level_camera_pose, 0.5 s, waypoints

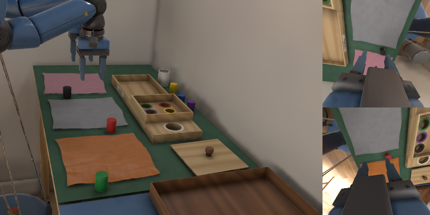R -183 391 1117, 0 100 0, 94 -1 35, 52. L -253 391 1305, 0 100 0, -94 0 -35, 53. Base. Camera 563, 4 39 92, 99 -11 0
R454598529500600500594499535052 L437598576500600500406500465053 B500500500

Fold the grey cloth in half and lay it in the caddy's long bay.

R454630530 L437630576500600500406500465053
